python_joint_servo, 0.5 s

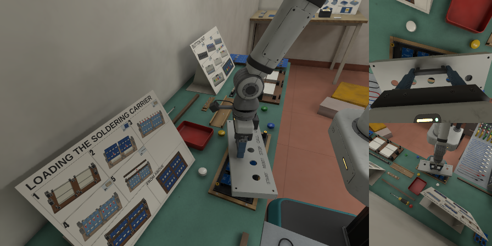R joints -15 29 125 0 25 2, 468 110 898, 0 0 -100, 23 -97 0, 79. Torso joints 539. Base. Camera 451 613 1370, 30 -73 -61, -94 -33 -6
arm.servo_j([-0.262, 0.510, 2.190, 0.004, 0.437, 0.032])
arm.gripper.move(0.079)
torso.move(0.539)
base.move(0.000, 0.000, 0.000)

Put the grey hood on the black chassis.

arm.servo_j([-0.199, 0.531, 2.193, 0.003, 0.410, 0.297])
arm.gripper.move(0.066)
